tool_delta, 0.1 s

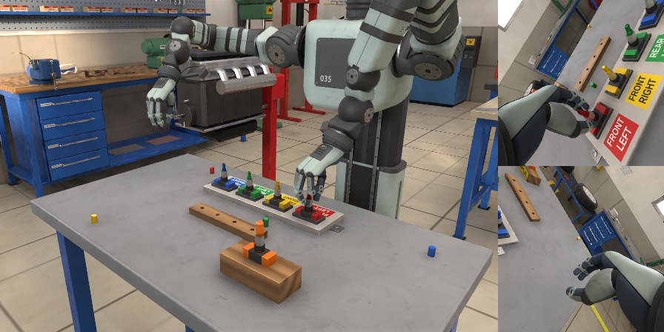R -229 257 1070, 1 100 0, -46 0 -89, 22, tips 12 22 104, 20 56 105, 5 57 105, -8 34 55. L 127 350 779, 0 100 1, 86 -1 51, 18, tips 13 -24 105, 20 -55 105, 6 -55 105, -8 -34 55. Base. Camera 411, 0 34 94, 100 0 0

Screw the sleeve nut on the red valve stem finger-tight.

R499499500500500500500t500499500i500500500m500500500r500500500 L501499500500500465501t500500500i500500500m500500500r500500500
